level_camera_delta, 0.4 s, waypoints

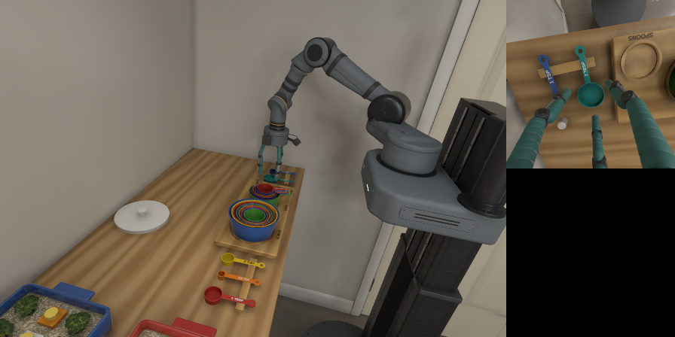R 129 568 1108, 1 100 -1, 34 -1 -94, 80. Base. Camera 608, 4 45 89, 100 -9 0

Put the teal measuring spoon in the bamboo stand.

R498518500500500500476 B499500500
